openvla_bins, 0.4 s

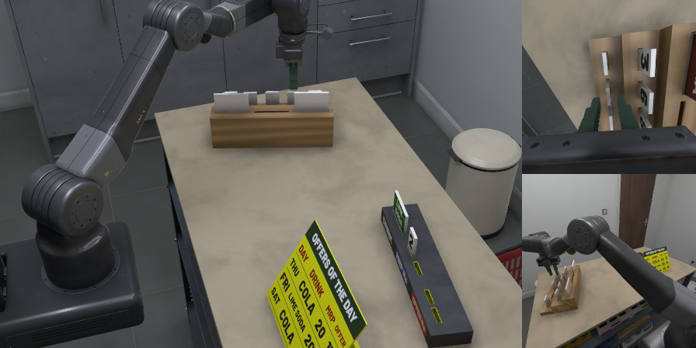R 86 -245 1836, 4 79 61, -3 61 -79, 26. Base. Camera 1047, -4 -79 -62

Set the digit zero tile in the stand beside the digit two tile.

128 141 138 128 128 128 61 128 128 128
